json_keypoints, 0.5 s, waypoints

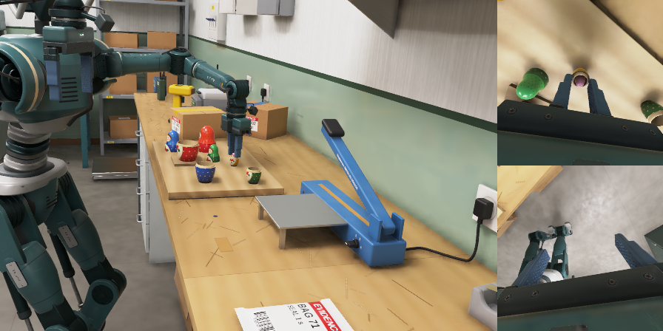R 313 -365 1222, 0 0 -100, 0 -100 0, 110. L 519 281 950, 0 0 -100, 71 -71 0, 27. Base. Camera 813 -1259 1373, -15 95 -28, 98 17 5
{"right": {"points": [312.5, -364.9, 1342.1, 312.5, -299.9, 1222.1, 312.7, -429.9, 1222.2]}, "left": {"points": [519.2, 281.0, 1070.0, 535.6, 264.1, 950.0, 502.2, 297.6, 950.0]}, "base": [0.0, 0.0, 0.000]}

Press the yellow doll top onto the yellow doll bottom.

{"left": {"points": [516.2, 301.4, 1106.9, 539.5, 277.6, 986.9, 492.3, 325.0, 986.9]}, "base": [-0.1, 0.0, 0.000]}
